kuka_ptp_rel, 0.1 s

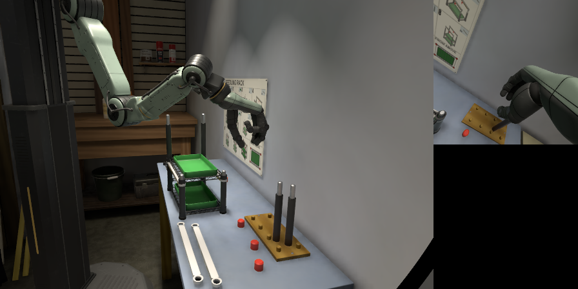R joints 30 26 93 36 -86 -43, 681 -179 293, 17 8 -98, 91 37 19, 25, tips 19 34 148, 30 78 150, 8 79 149, -14 49 79. Torso joints 759. Base. Camera 666 -1016 476, -10 97 -23, 99 10 2

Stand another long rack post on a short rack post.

PTP_REL {A1 0.40, A2 2.29, A3 -5.19, A4 0.48, A5 2.93, A6 -1.46}
GRIP(25.5)
